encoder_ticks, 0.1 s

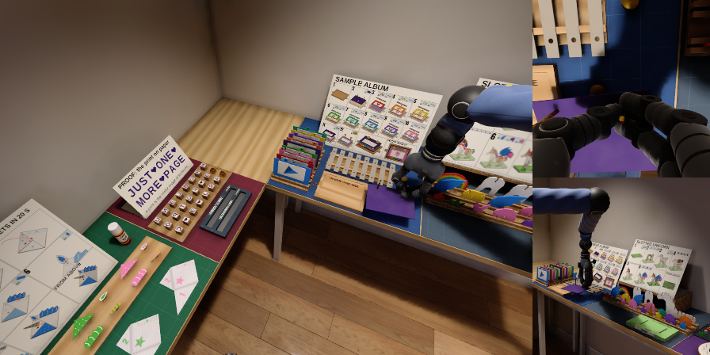R joints 98 56 -120 100 -64 0 -112, 736 -437 871, 3 3 -100, -41 -91 -4, 0, tips 0 -8 175, 15 7 177, -15 2 176. Torso joints 774. Base. Camera 134 -2 1587, 66 6 -75, 9 -100 -1
3158,2685,687,3190,1324,2043,772,0,0,-8,175,15,7,177,-15,2,176,774,0,0,2048

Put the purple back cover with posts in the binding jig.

3151,2651,702,3201,1329,2034,828,0,0,3,170,15,-2,173,-15,-4,173,769,0,0,2048
